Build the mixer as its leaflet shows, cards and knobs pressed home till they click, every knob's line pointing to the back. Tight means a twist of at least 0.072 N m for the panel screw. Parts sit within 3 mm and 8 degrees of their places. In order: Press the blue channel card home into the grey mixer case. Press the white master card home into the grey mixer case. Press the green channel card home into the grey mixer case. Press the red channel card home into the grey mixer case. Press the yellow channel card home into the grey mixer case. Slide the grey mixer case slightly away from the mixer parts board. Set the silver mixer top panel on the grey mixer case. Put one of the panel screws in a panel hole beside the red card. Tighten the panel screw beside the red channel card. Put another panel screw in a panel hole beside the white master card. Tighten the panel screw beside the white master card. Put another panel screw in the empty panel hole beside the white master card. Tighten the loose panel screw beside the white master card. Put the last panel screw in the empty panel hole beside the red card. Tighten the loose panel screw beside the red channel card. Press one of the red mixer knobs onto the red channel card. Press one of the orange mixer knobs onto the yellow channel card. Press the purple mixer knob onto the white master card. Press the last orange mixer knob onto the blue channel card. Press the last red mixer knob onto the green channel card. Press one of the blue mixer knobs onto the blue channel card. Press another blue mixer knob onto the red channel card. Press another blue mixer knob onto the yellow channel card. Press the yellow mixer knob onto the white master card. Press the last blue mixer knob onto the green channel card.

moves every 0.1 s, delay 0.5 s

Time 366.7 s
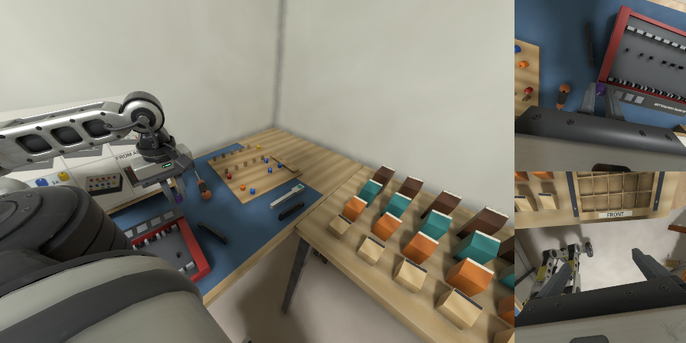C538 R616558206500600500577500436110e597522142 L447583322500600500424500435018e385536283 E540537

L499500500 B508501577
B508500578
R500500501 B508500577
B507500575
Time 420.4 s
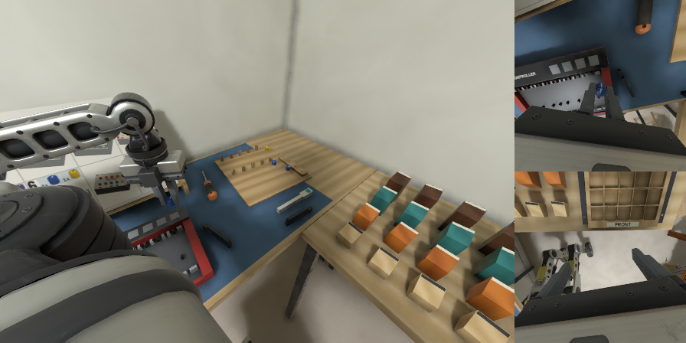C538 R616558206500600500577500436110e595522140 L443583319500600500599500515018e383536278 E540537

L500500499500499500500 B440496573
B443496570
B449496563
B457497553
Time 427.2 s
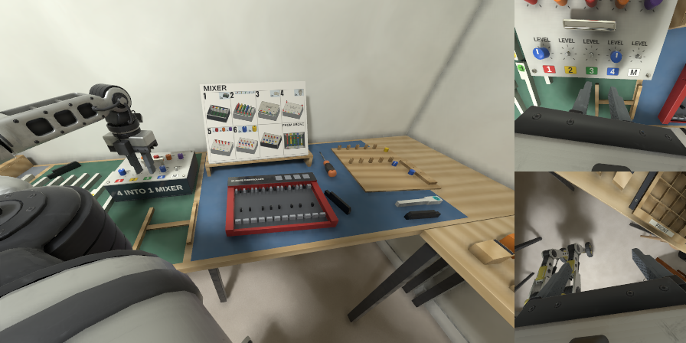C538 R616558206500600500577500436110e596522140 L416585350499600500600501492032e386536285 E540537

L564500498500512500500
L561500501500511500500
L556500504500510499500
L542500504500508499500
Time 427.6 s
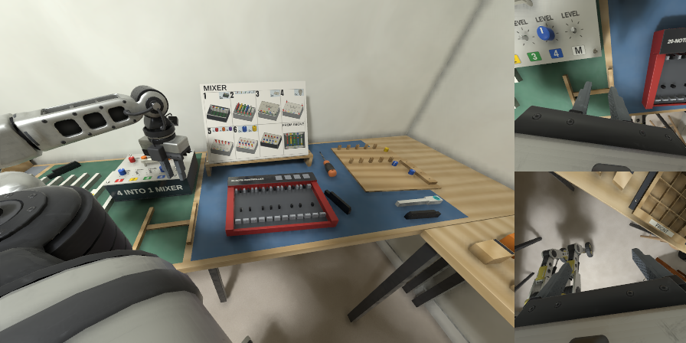C538 R616557206500600500577500436110e596523140 L444585344500600500597500475032e390535296 E540537

L527500503500505500500
L513500502500503500500
hold
hold
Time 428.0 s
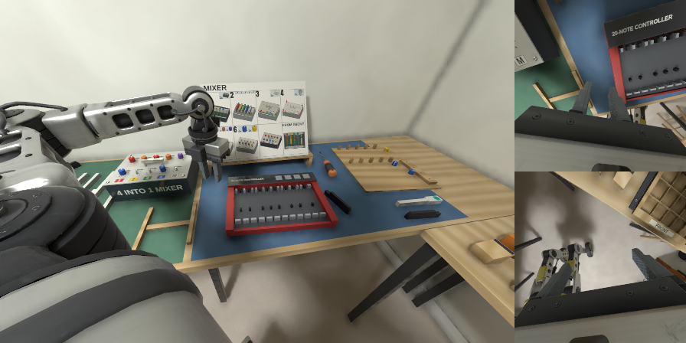C538 R616558206500600500577500436110e596523140 L469585345500600500592500460032e404536314 E540537

hold
hold
B501500499
L500500500 B507500493
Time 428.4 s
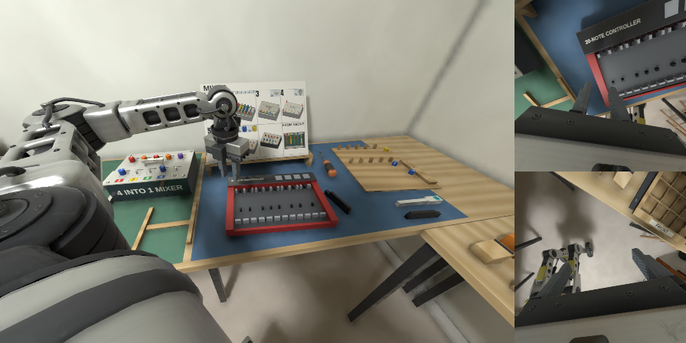C538 R616558206500600500577500436110e596523140 L477585345500600500589500455032e410536320 E540537

B517500481
L502501501 B528499467
R501501500 B539498454
B549497443
B557497435
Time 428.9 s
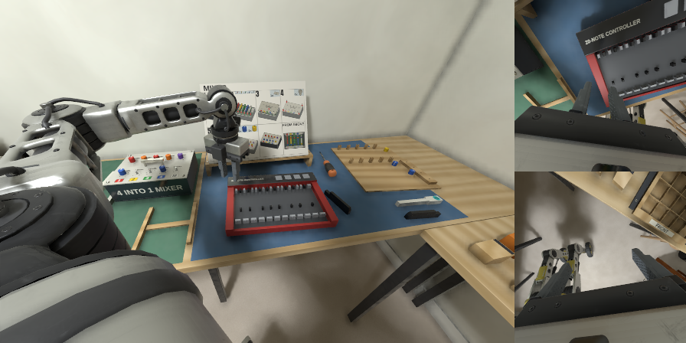C538 R616557206500600500577500436110e596523140 L477585345500600500589500455032e411536320 E540537

R501501500 L502500501 B562496429
B565496425
B565496424
B564496426
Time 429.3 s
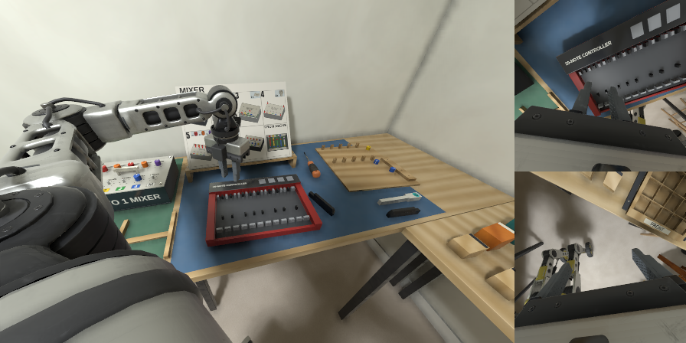C538 R616557206500600500577500436110e596522140 L477585346500600500589500455032e415536324 E540537

B560496430
B554496437
B545497446
B536498458
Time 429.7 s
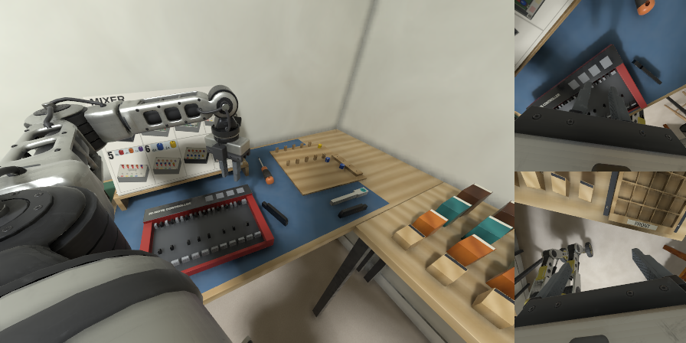C538 R616557206500600500577500436110e595522139 L478585346500600500589500455032e411536320 E540537

L498500499 B525499470
R499500500 B514500484
R499499501 L498500499
R499499500 L498499499
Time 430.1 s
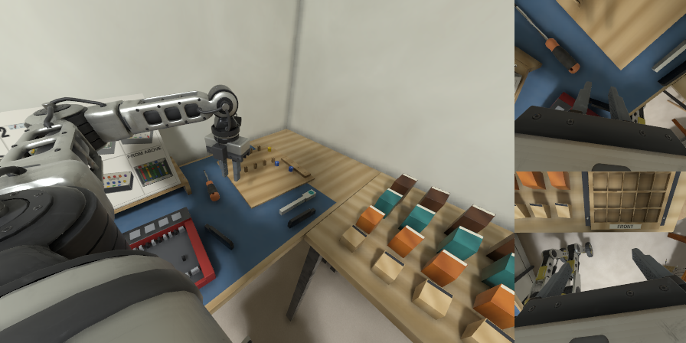C538 R616558206500600500577500436110e595522139 L477585345500600500589500455032e410536319 E540537

hold
hold
hold
hold
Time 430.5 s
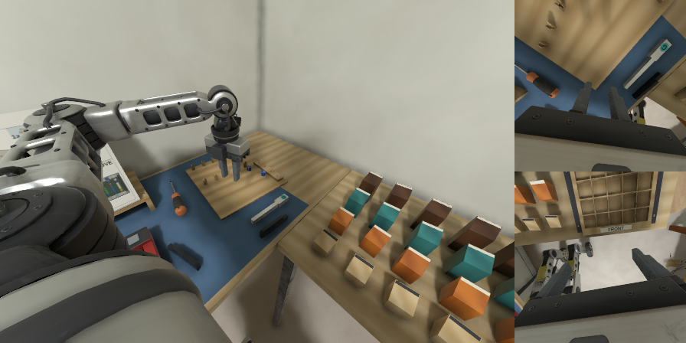C538 R616558206500600500577500436110e595522139 L477585345499600500589500455032e410536319 E540537

hold
L503500513500496500500
L507500528500492500500
L511500545500488500500
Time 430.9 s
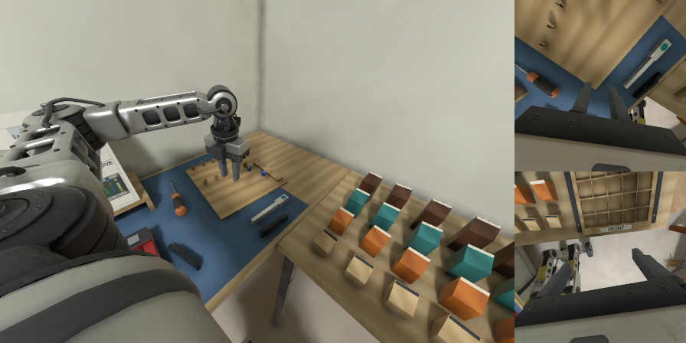C538 R616558206500600500577500436110e595522140 L477585345500600500589500455032e410536319 E540537

L513500557500484500500
L515500564500481500500
L516501566501481500500
L515502561501483500500
L513504554501485500500
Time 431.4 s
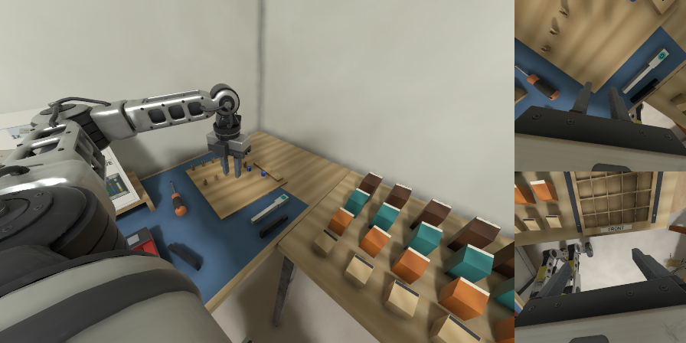C538 R616558206500600500577500436110e596522140 L478585351500600500592500460032e413537322 E540537

L509513538501489500500
L505524521502494500500
L502532509
L500533503
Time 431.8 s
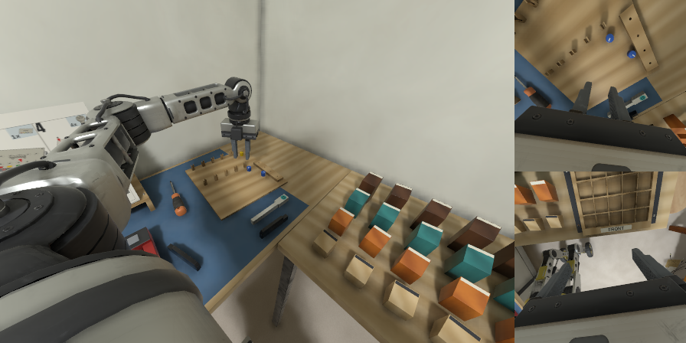C538 R616558206500600500577500436110e596522140 L484585377500600499599500485032e430538331 E540537

L500531500
L500526500
L500516500
hold
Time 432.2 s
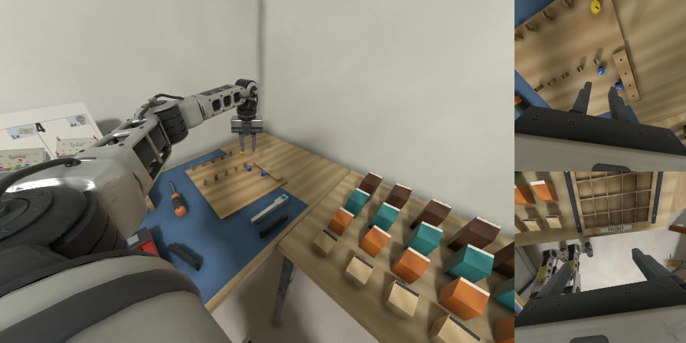C538 R616558206500600500577500436110e595522140 L488592394500600499600500501032e447540335 E540537

hold
hold
hold
hold
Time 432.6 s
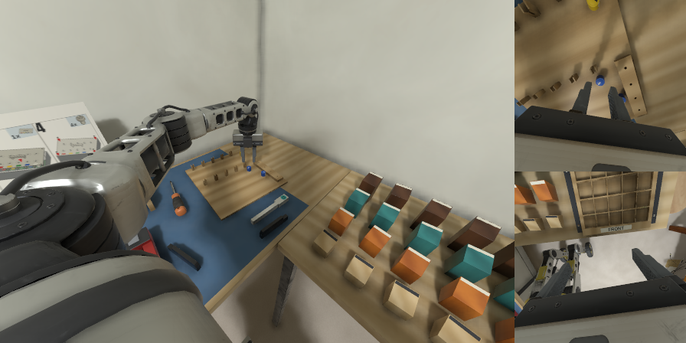C538 R616558206500600500577500436110e596522140 L488605394500600500600500501032e448545334 E540537

hold
L499500499
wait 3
L501508500500492500500
L501515501500486500500
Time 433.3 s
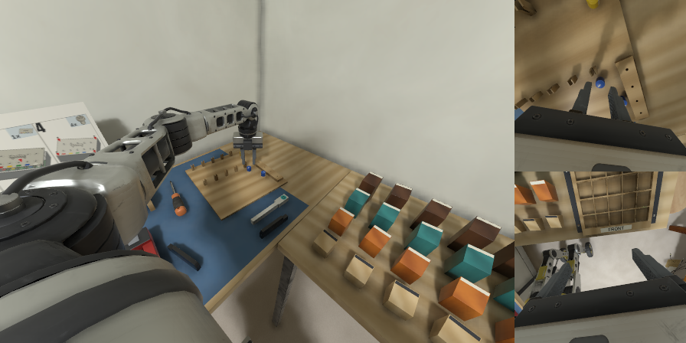C538 R616558206500600500577500436110e596522140 L488605394500600500600500501032e448545334 E540537

L501518501500490500500
L501516500
L500510500
L500503500500500500500
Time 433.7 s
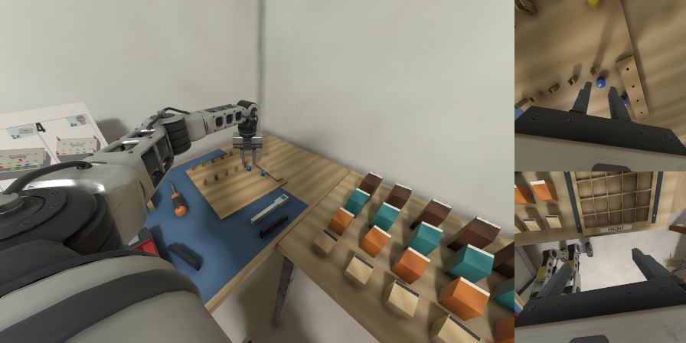C538 R616558206500600500577500436110e596522140 L488605394500600500600500502032e447545334 E540537

L500500500
L500500500500500500468
hold
hold
